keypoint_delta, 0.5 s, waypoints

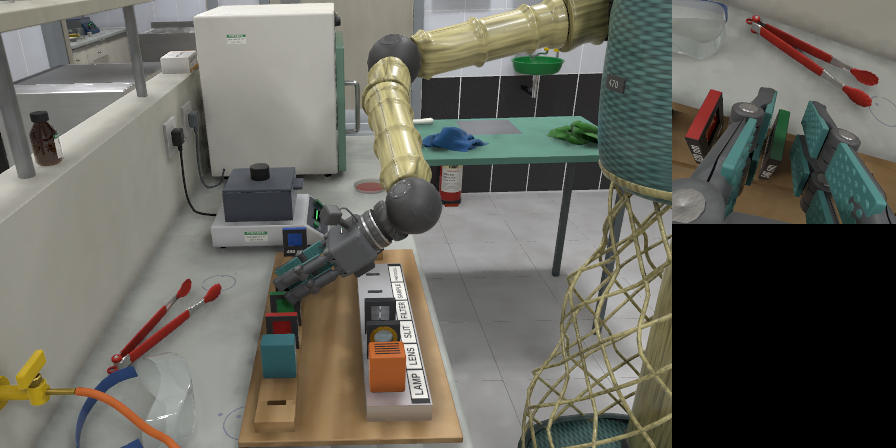R -84 469 821, -84 55 0, -1 0 100, 24. Camera 580, -1 41 91, 100 3 0

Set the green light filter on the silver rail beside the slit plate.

R484538500500500500500500500
